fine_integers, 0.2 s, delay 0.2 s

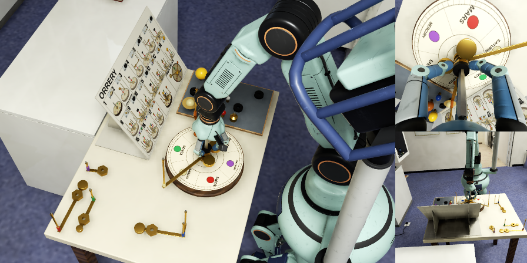R 335 -41 93, 0 0 -100, 95 32 0, 35, tips 0 -26 146, 22 13 146, -22 12 145. Base. Camera 113 698 1265, 19 -54 -82, -92 -38 4
33454,-4125,9345,-18356,-25483,-22,3491,0,-2600,14564,2174,1260,14568,-2210,1219,14536,0,0,0

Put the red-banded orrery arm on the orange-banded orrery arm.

33475,-4123,12417,-18357,-25485,-22,4023,0,-2748,14664,2369,1356,14669,-2431,1440,14655,0,1,0
